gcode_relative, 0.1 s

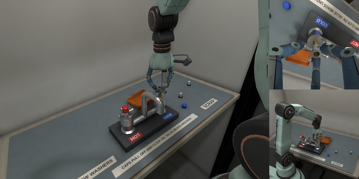R 353 -104 163, 0 0 -100, -1 100 0, 33, tips 0 -31 146, 14 15 143, -15 16 143. Base. Camera -1 254 456, 72 -47 -51, -58 -81 -8

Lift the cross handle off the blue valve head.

G91 G1 X4.9 Y-6.4 Z6.6 A0.0 B0.0 C0.0 S18.4
